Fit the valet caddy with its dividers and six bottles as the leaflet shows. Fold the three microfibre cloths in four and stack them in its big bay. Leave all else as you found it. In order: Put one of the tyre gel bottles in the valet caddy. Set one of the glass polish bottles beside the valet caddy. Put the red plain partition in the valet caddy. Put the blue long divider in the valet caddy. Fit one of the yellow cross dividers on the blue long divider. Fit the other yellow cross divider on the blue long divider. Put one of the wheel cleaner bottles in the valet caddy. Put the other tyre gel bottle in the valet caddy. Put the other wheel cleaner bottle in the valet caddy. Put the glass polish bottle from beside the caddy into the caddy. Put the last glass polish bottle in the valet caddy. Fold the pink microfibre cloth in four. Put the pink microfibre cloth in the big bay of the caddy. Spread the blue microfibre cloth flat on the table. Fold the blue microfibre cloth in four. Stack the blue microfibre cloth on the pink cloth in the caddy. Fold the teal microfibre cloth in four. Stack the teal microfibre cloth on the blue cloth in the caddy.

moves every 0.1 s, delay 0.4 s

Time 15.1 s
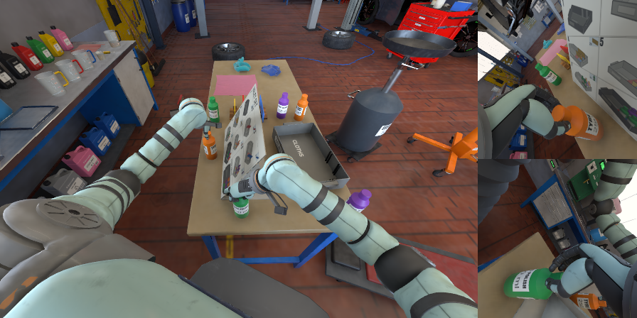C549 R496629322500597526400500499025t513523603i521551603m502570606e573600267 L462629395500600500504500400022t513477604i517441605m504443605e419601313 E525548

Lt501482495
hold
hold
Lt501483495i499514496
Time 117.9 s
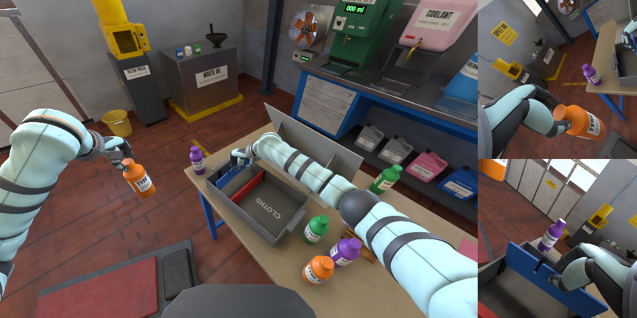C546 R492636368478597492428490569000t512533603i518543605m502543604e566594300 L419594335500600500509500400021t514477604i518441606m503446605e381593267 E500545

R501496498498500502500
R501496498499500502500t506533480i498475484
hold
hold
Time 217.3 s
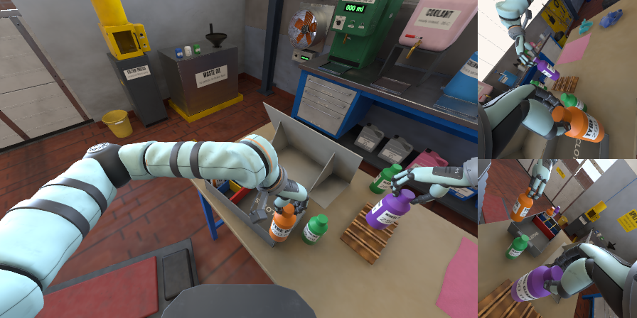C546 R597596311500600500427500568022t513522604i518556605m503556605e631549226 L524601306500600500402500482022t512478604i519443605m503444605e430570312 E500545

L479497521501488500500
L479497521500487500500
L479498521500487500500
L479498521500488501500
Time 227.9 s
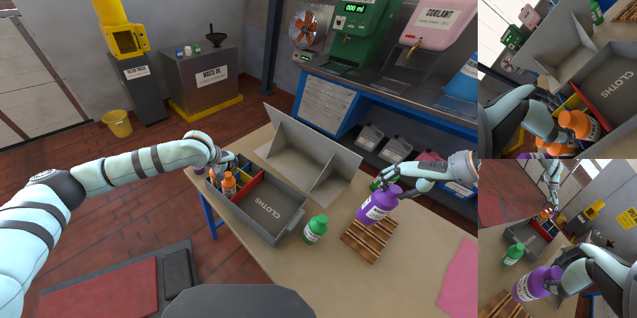C546 R586593314500600500430501571022t513522604i518556605m503556605e632555233 L487620351500600500438500421046t513490605i518431606m503431605e404577302 E500545

R472492506500503501500t501523492i498483494m501491496e496478521 L489488509500498500500
R473494507501503500500e498496523 L487492511500497500500
R474496509501503500500 L487495511500497500500
R473498510500503501500 L487496511500498500500
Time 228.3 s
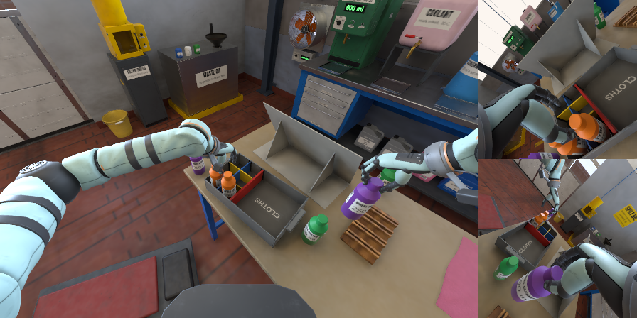C546 R576590316501600500433501574022t513522604i518556605m503556605e631547238 L486613352500600500439500421046t513490605i518431606m503431605e403573303 E500545

R473499511500503500500t502524491 L486497511500498500500
R474500512501502500500 L486498512500497500500
R474501512501502500500 L486498512500497500500
R474501511500503500500 L486498511501497500500
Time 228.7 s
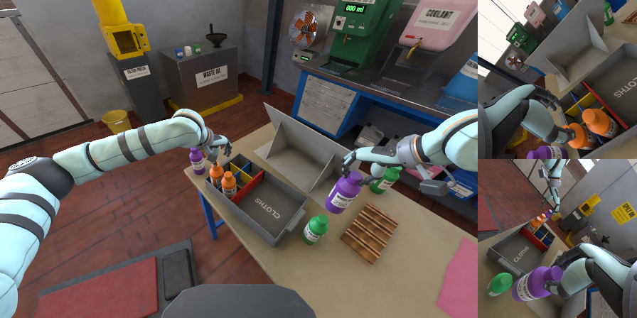C546 R565588320500600500437501577022t513522604i517556605m503556605e630545249 L481610357500600500442500419046t513490605i518431606m503431605e402570303 E500545

R474501511500503500500 L486498511501498500500
R475502511501503500500 L486498511500498500500
R475502511501503500500 L486497511500497500500
R475501511 L486497511500497500500
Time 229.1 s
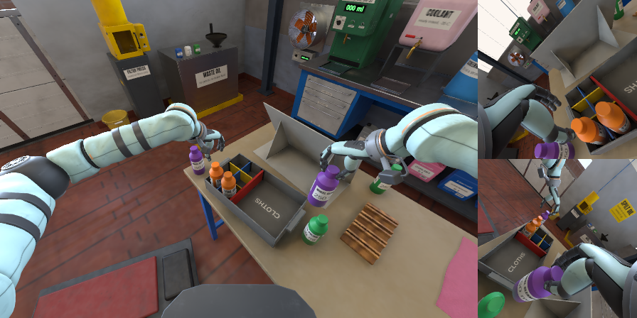C546 R552590326500600499440501580022t512522604i517556605m503556605e625557268 L474609363500600500446500416046t513490605i518431606m503431605e400569302 E500545

R475501512501502500500 L486497511500497500500
R475502512501503500500 L487498512501497500500
R475502511500503501500 L487498511501498500500
R475502511500503501500 L487498511500498500500
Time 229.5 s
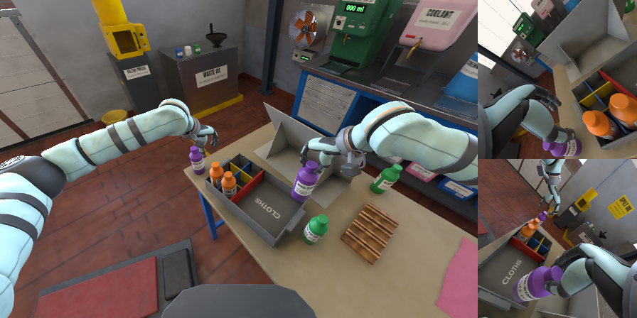C546 R542591331501600500444501583022t512522604i517556605m503556605e620561278 L469609368500600500448500414046t513490605i518431606m503431605e399569302 E500545

R476503512501503500500 L486497511500497500500
R477504513501502500500e476511518 L487497511500497500500
R478504513501502500500 L487498511501497500500
R478505514 L487498511501497500500
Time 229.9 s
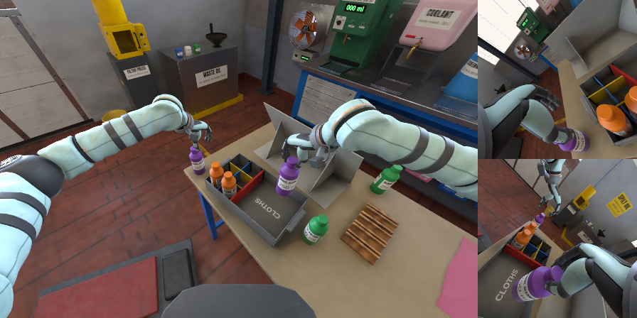C546 R530593337500600499447501585022t512522604i517556605m503556605e608566291 L463609374500600500452500412046t513490605i518431606m503431605e399568302 E500545

R479506515501501501500 L487498511500498500500
R480506515501501501500 L487498511500498500500
R480507515501502500500 L488501511500497500500
R480507515 L490505509500497500500
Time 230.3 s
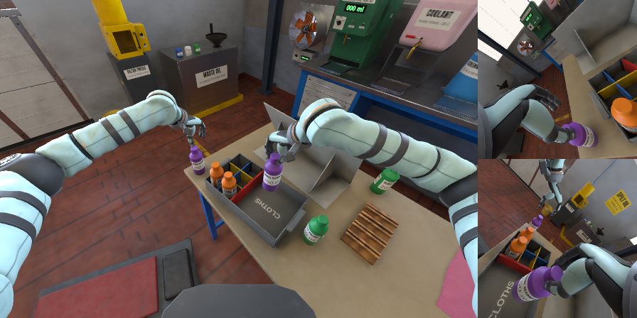C546 R521596343500600500450500587022t512522604i517556605m503556605e600569297 L458609379500600500456500410046t513490605i518431606m503431605e400568302 E500545

R480507515501501501500 L493510506
R481506516501501501500 L496514503
R482506515 L498514500
R484505512501501501500 L500513499
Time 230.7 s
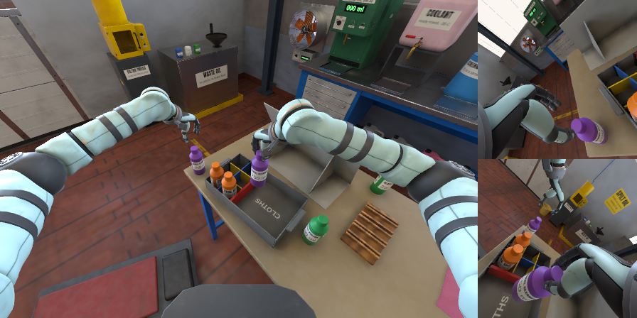C546 R512600351500600500452500588022t512522604i517556605m503556605e590572302 L452609385500600499459499409046t513490605i518431606m503431605e401567303 E500545

R488503509 L501511498
R491502507501501500500t503525491 L501507498
R494500504 L500503498
hold
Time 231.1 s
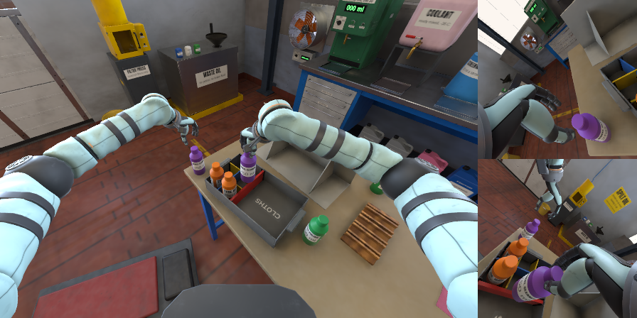C547 R503604358500600501453499588022t512522604i517556605m503556605e580574306 L450615387500600499460499408046t513490605i518431606m503431605e403570302 E500545

hold
hold
hold
hold
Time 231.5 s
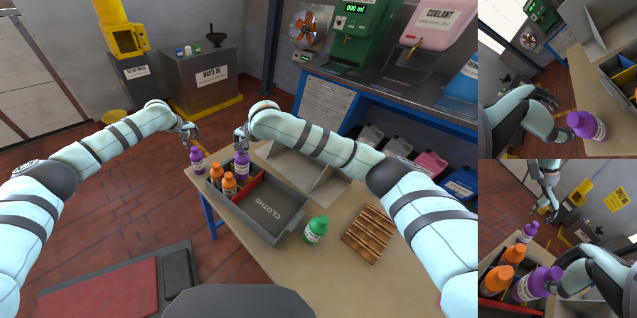C547 R498606362500600501455499589022t513522604i517556605m503556605e575575307 L450620387500600499460499408046t513490605i518431606m503431605e403572302 E500545

R501498499
hold
hold
hold
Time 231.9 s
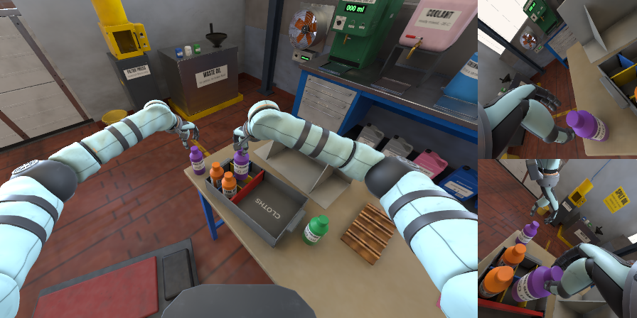C546 R498606362500600501454499589022t513522604i517556605m503556605e575575308 L449620387500600499460500408046t513490605i518431606m503431605e403572302 E500545

hold
hold
hold
R501497498 L502498498
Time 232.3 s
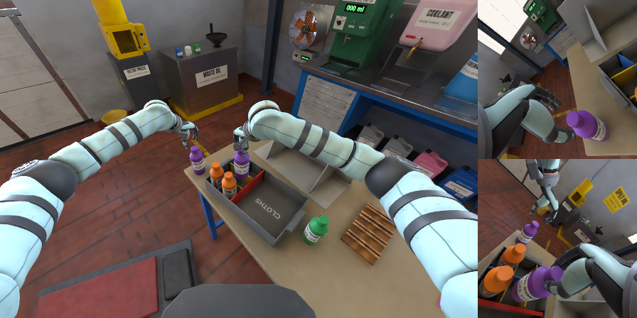C547 R498606362500600501455499589022t513522604i517556605m503556605e575575307 L449620387500600499460500408046t513490605i518431606m503431605e403572302 E500545

R502497498
L502498499
hold
hold
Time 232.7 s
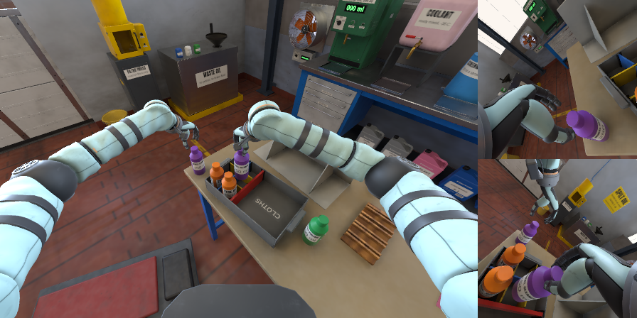C547 R498606362500600501454499589022t513522604i517556605m503556605e575575307 L450620387500600499460500408046t513490605i518431606m503431605e403572302 E500545

hold
R500499499 L500499498
R500501499 L501500498
R500502498 L501500498501499500500
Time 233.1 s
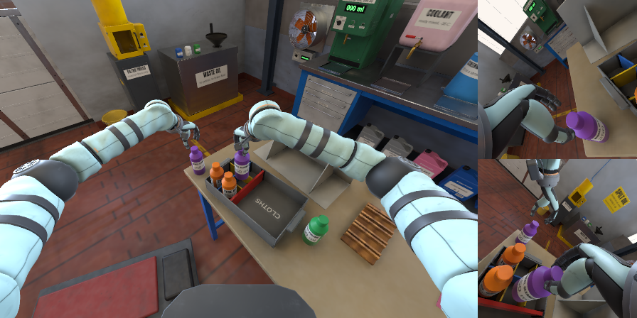C547 R498606362500600501454499589022t513522604i517556605m503556605e575575307 L450620387500600499460500408046t513490605i518431606m503431605e403572302 E500545

R500503498 L501500498
R500504498 L501501498
R501503498 L501501498
R501503499 L500500498
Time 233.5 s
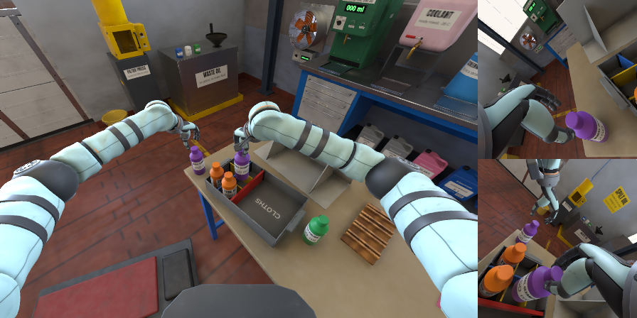C547 R498607362500600502455499589022t513522604i517556605m503556605e575575307 L450620387500600500460500408046t513490605i518431606m503431605e404573302 E500545

R501503499 L501500498
R500503499 L501501498
R500503499 L501501498
R501503498 L501500498
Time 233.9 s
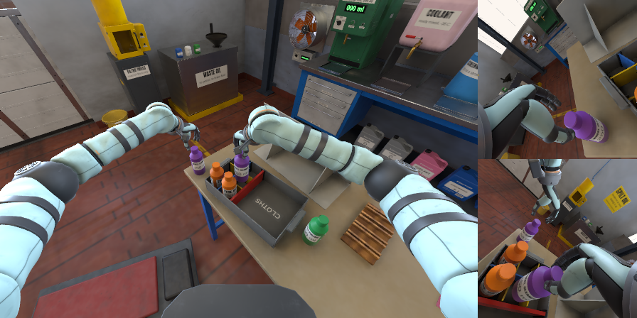C547 R498610362500600501454499589022t513522604i517556605m503556605e575577307 L450621387500600500461500408046t513490605i518431606m503431605e403573302 E500545

R501503498 L501500498
R501503499 L501501498
R500503499 L501501498
R500502498 L500500498
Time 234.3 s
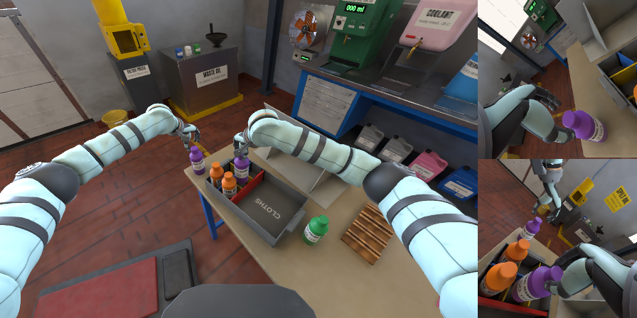C547 R498612362500600501454499589022t513522604i517556605m503556605e575578306 L450622387500600500461500408046t513490605i518431606m503431605e404574302 E500545

R501502498 L500500498
R501503499 L501500499
R500503499 L501501499
R500503499
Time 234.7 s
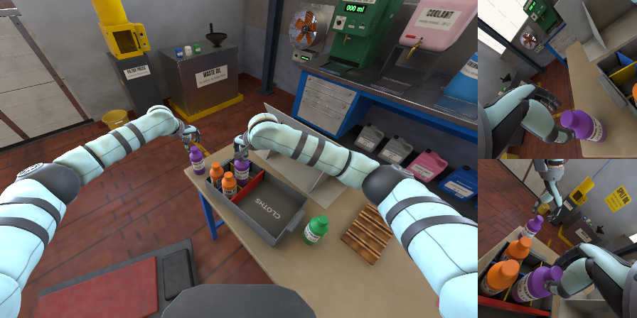C546 R498615362500600501455499589022t513522604i517556605m503556605e575579306 L450623387500600500461500408046t513490605i518431606m503431605e404574302 E500545

R501504499 L500500498
R501504498 L500501498
R500503498
R500502498 L501500499
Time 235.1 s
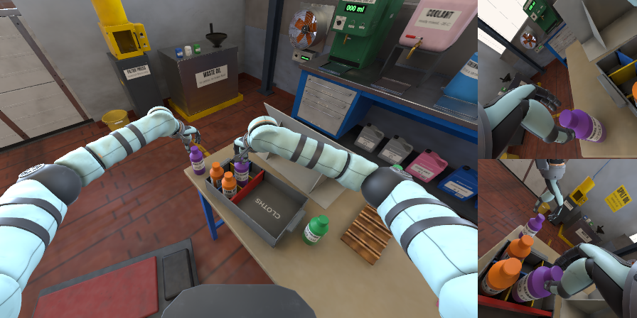C546 R498617362500600502455498589022t513522604i517556605m503556605e575581305 L450624387500600500461500408046t513490605i518431606m503431605e404575302 E500545

R501503499 L501501499
R501503499 L501501498
R500503498 L501500498
R500503498 L500500498
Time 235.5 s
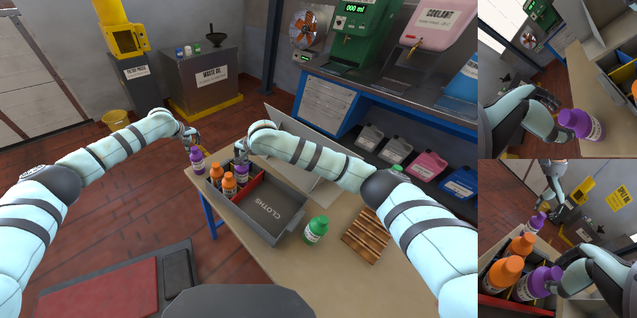C546 R498620362500600501455499589022t513522604i517556605m503556605e575582305 L450625387500600500461500408046t513490605i518431606m503431605e404575301 E500545

R501503499 L500500498
R501503499 L500500499
R501503499 L501501499
R501503499 L501501498
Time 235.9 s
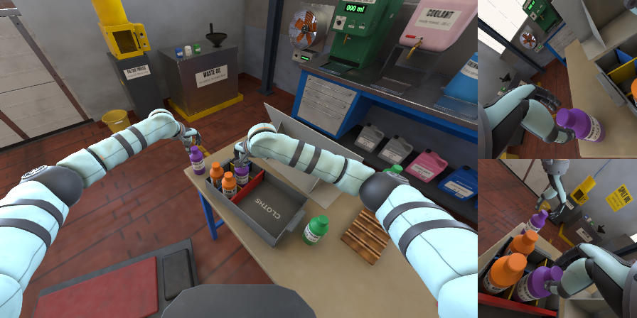C547 R498622362500600501454499589022t513522604i517556605m503556605e574583304 L451626387500600500461500408046t513490605i518431606m503431605e404576301 E500545

R500503499 L500501498
R500502498
R500502498 L501500498
R501503499 L501501498
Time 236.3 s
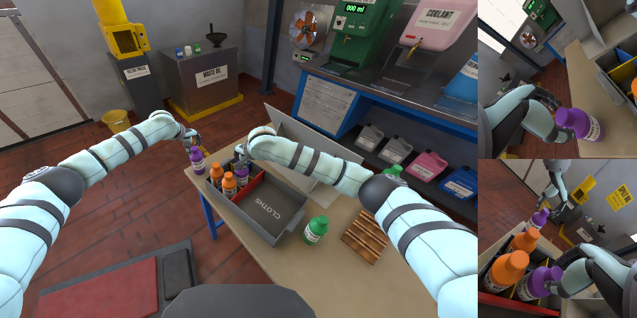C546 R498625362500600501455499589022t513522604i517556605m503556605e574584304 L451628387500600500461500408046t513490605i518431606m503431605e405576301 E500545

R501504499 L500501499
R501503498 L500500499
R500502498 L501500499
R500497499 L501498499
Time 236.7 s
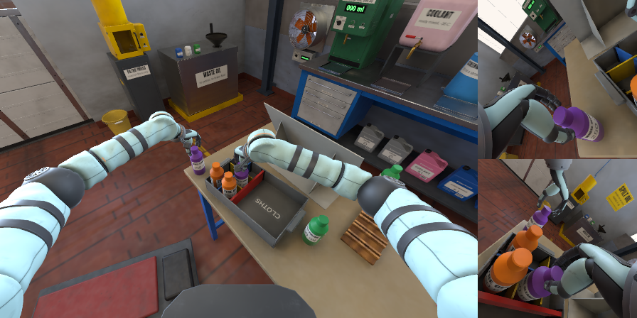C546 R498627362500600502454498589022t513522604i517556605m503556605e574586303 L451629387500600500461500408046t513490605i518431606m503431605e405577301 E500545

R501497499
hold
hold
hold
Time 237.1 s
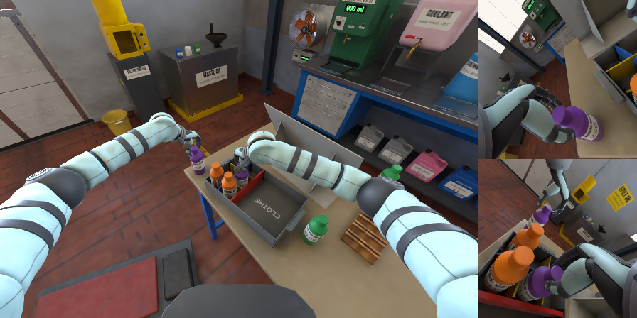C546 R498628362500600502454498589022t513522604i517556605m503556605e574586303 L450629387500600500461500408046t513490605i518431606m503431605e405577302 E500545

hold
R500499498t501515496i499490497m501495499 Lt500495500i500505500m500505500
Rt500501500i500499500m500499500 L500499498t500489500i500511500m500511500
Rt500499500i500501500m500501500 Lt500488500i500512500m500512500
Rt500499500i500502500m500502500 Lt500497500i500503500m500501500
Rt500499500i500502500m500502500 L501498499t501486497i500509498m500504499
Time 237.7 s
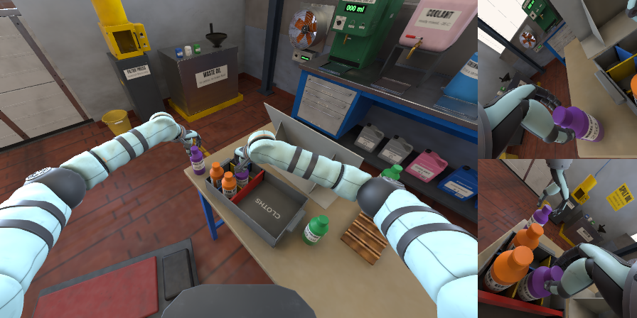C546 R498628362500600502454498589022t513522604i517556605m503556605e574586303 L450629387500600500461500408046t513490605i518431606m503431605e405577301 E500545

Rt500498500i500503500m500502500 Lt503474491i499517494m501507497
Rt501492500i500507500m500508500 Lt504466484i499524490m501512495
Rt500490500i500510500m500512500 Lt504468485i499524490m500509496
Rt500493500m500512499 Lt504467484i499526489m500511496
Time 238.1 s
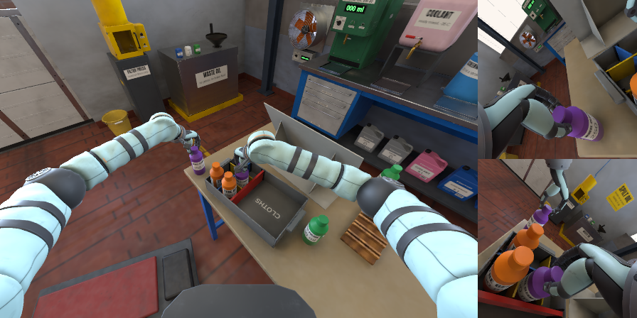C546 R498628362500600502454498589026t512519604i518558605m503558605e574586303 L450629387500600500461500408027t513481605i518441606m503441605e405577301 E500545

Rm500504500 Lt504468486i499526490m500511497
Rm500499500 Lt504471488i498523492m501509498
Lt506473489i496522492
Lt506479493i497516495m501505499
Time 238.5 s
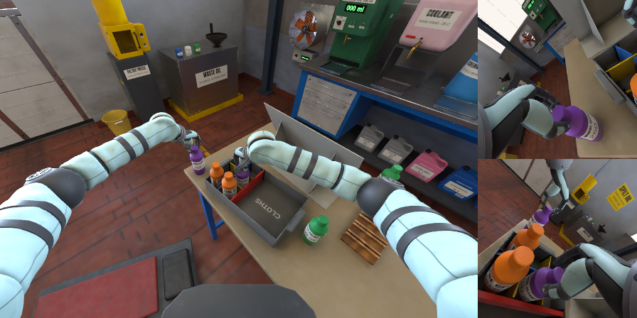C546 R498628362500600501454499589043t513512605i518566605m503568605e574586303 L450629387500600500461500408021t512476604i518442605m503444604e405577301 E500545

Rm500499500 Lt505485495i496513496m500503499
Lt505486496i497512497
Lt504486496m500502499
Lt503485496i498514496
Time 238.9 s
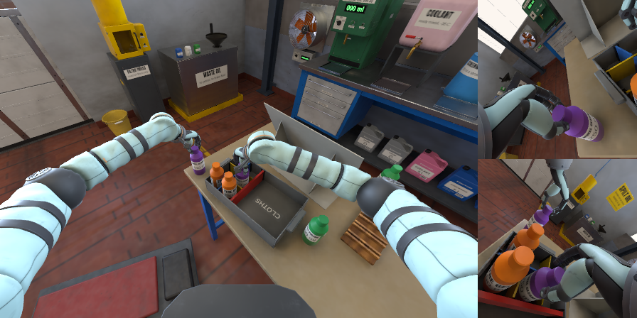C546 R498628362500600502454498589047t512510604i518569605m503570605e574586303 L450629387500600500461500408020t511476604i521443605m503445605e405577301 E500545

Lt502483495i498515495m501503499
Lt502482494i499516495
Lt502479493i499516495m501504499
R501497499 Lt502478492i499517494
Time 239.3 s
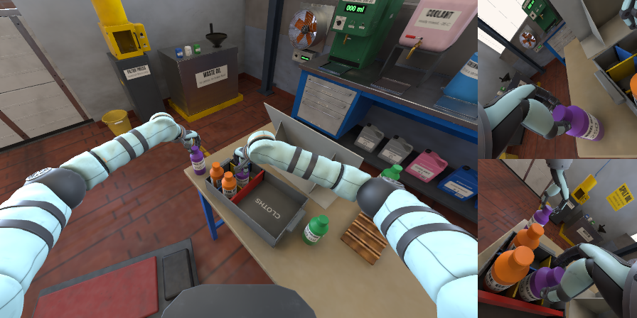C546 R498628362500600502454498589046t512510604i518569605m503569605e574586303 L450629387500600500461500408022t514478604i519442606m503445604e405577301 E500545

R501492499 L500494498t502477492i499518494m500505498
R500485499 L500490498
R500479498 L501485499t502476492i499519494
R501474498 L501482499t502475491i499519493
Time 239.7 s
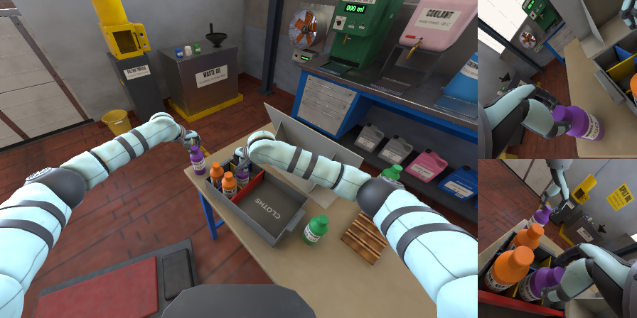C546 R498628362500600502454498589046t512510604i518569605m503569605e574586303 L450629387500600500461500408022t514478604i518442605m504445604e405577301 E500545

R503472497 L501480498t502473490i499521493m501506498
R505473494500499500500 L501480498t503472488i499522492m501507497
R511477490500498500500 L501480498
R516482486500497500500 L501481498t503473489i497521492
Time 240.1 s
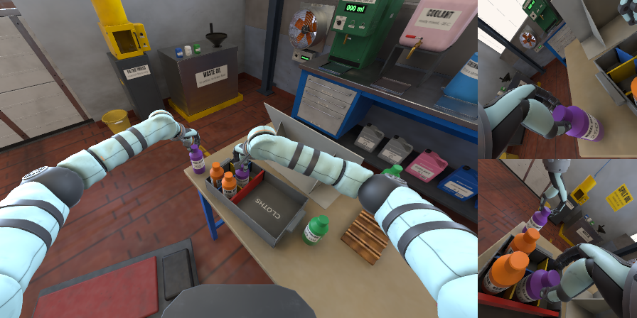C547 R498623362500600502454498589046t512510604i518569605m503569605e574584304 L450626387500600500461500408021t514478604i518442605m503445604e404576301 E500545

R519489483500496500500 L503480499t503474490
R522495481500496500500 L504480499
R522497481499496500500 L506482500t503475490i499520493m500506498
R522498481499496500500 L508483500t503476491i500519493
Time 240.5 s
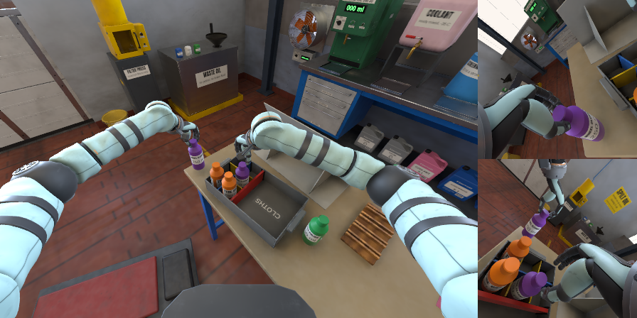C547 R502611359500600502453498588046t512510604i518569605m503569605e581578304 L451618387500600500461500408021t513477604i519442606m504445604e403572302 E500545

R521499481499496500500 L510484501501501500500m500505498
R521499481500496500500 L512485501t503477492i500518494
R521498481500496500500 L513487501501501500500
R522498480499496500500 L514489501500501500500
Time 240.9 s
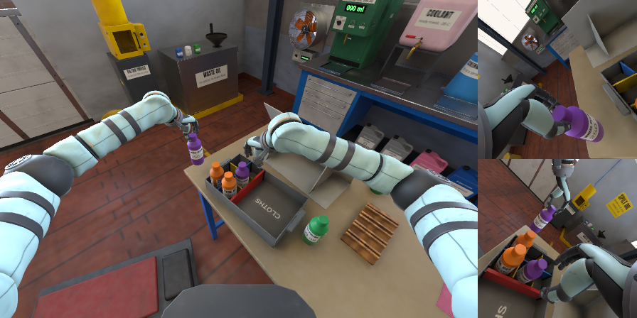C546 R511609351499600502447498585046t512510604i518569605m503569605e592578299 L452611387500600500461500408021t513477604i517442605m503445604e403568304 E500545

R522499480499496500500 L515490502500502500500
R521499481499496499500 L516491502t503478492
R521498482500496499500 L516492501501501500500
R520498481500496500500 L515492500t503477492
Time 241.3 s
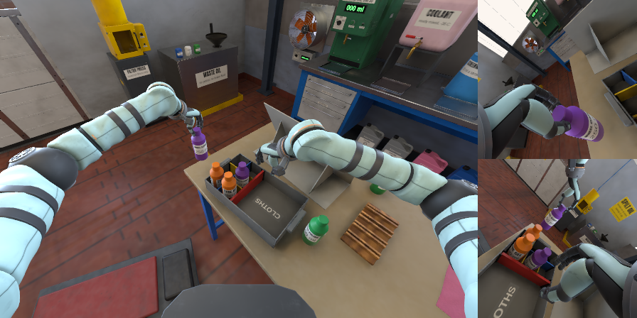C546 R519609344499600502443498582046t512510604i518569605m503569605e600577294 L457606388500600501460501408021t513478604i518442605m503445604e406566305 E500545

R520499480499496500500 L515494497501501499500t503476491i499519493
R521499481499496500500 L516495495m501506498
R521499481499496500500 L515495493
R521498481500496500500 L514496491500501500500
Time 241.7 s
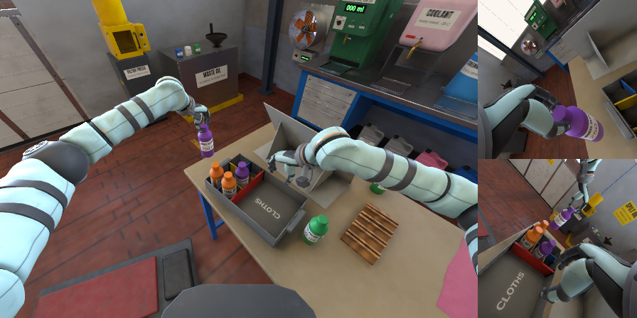C546 R530609335499600502437498578046t512510604i518569605m503569605e612574283 L464603390500600501458501409021t513478604i518442605m503445604e412565308 E500545

R520498481500496499500 L514498489
R520498481499496499500 L513499488
R520499481499496500500 L512500488
R521499481500496500500 L511500488
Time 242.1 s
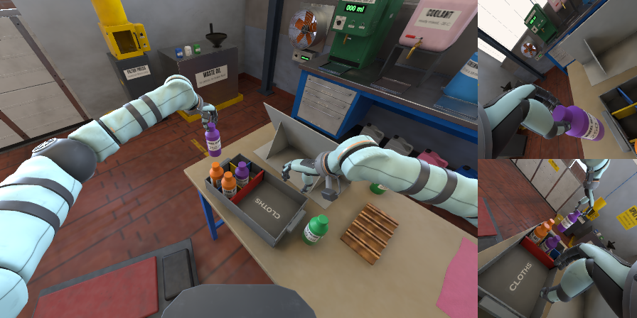C546 R538609328499600501433499574046t512510604i518569605m503569605e619571275 L471602388501600502457502410021t513478604i519442605m503445604e414564309 E500545

R521499481500496500500 L510501487
R519500481499496500500 L510502486
R516506483499497499500 L510502486
R513513487500497499500 L509503487
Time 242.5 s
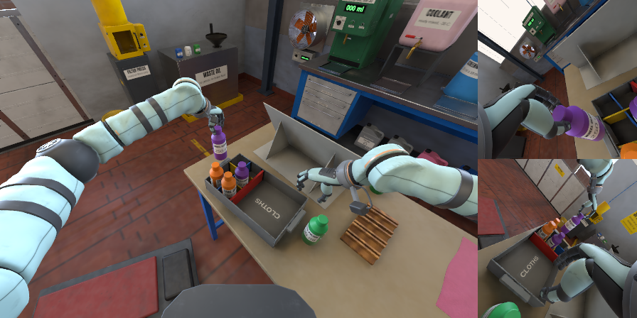C546 R548609319499600501428499569046t512510604i518569605m503569605e627561260 L477602384501600502456502410021t513478604i519443605m503445604e415565309 E500545

R508517492 L507503489
R502518497 L506503490
R499515499 L505502491
R499511499 L504500493
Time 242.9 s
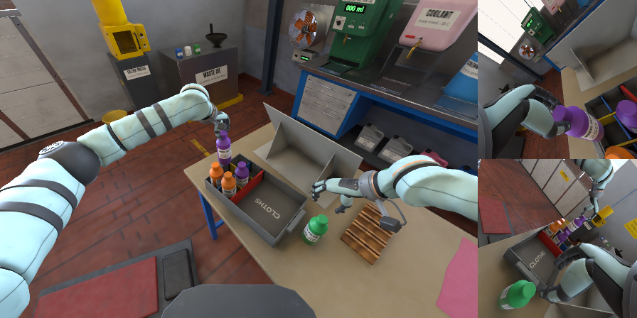C546 R557611312500600500424500565046t512510604i518569605m503569605e630554251 L482604378501600502456502410021t513478604i519443605m503445604e414567309 E500545

R499505498
R499500498500500500500
hold
hold
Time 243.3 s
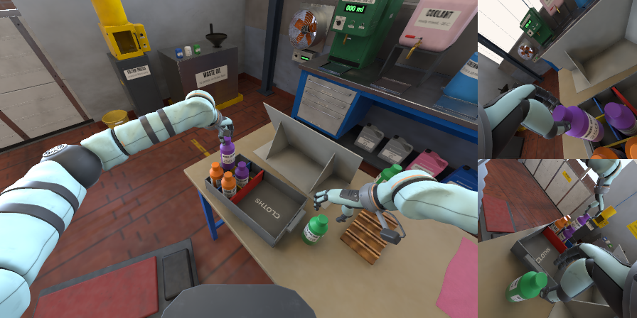C546 R558619311500600500423500564046t512510604i518569605m503569605e630558250 L485606374501600502456502410021t513478604i519443605m503445604e415568309 E500545

L499498499
hold
hold
hold
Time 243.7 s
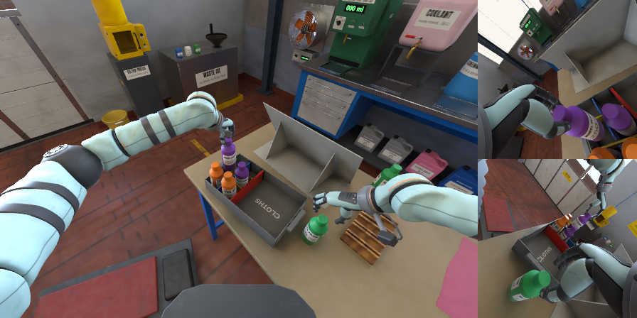C546 R558620311500600500423500564046t512510604i518569605m503569605e630559250 L486606374501600502456502410021t513478604i519443605m503445604e415568309 E500545

hold
hold
hold
hold
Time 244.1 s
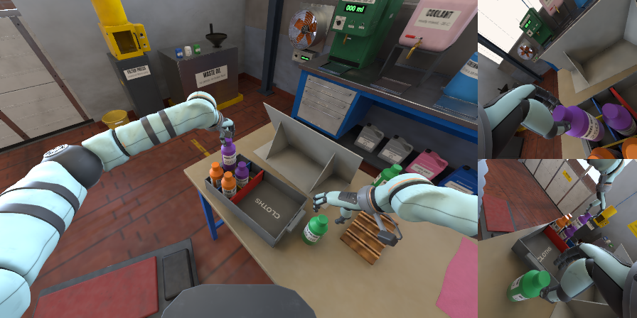C546 R558620311500600500423500564046t512510604i518569605m503569605e630559250 L486606374501600502456502410021t513478604i519443605m503445604e415568309 E500545

hold
R498499499 L498498499
hold
R498498499 L498497498
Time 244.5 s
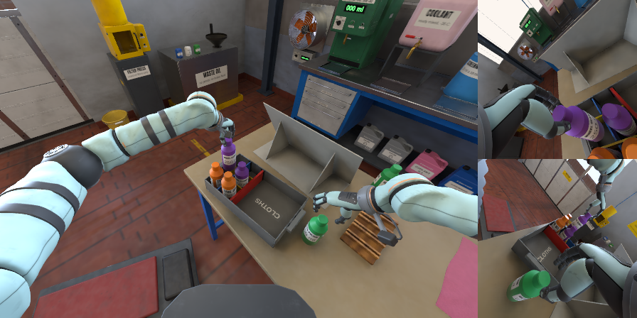C546 R558620311500600500423500564046t512510604i518569605m503569605e630559250 L486606374501600502456502410021t513478604i519443605m503445604e415568309 E500545

hold
hold
L499498499
R499499498 L499500498
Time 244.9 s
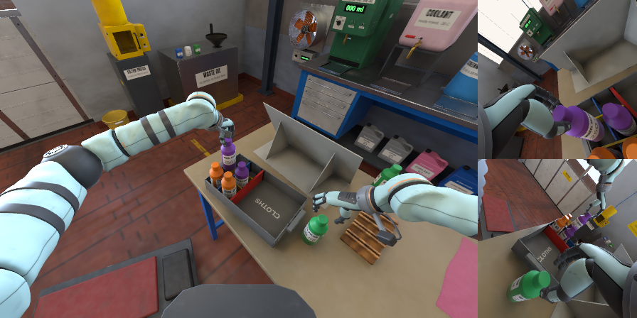C546 R558620311500600500423500564046t512510604i518569605m503569605e630559250 L485607374501600502456502410021t513478604i519443605m503445604e415568309 E500545

R499500499 L498502497
R499501499 L498502498
R499501499 L499503498
R499501499 L499503498
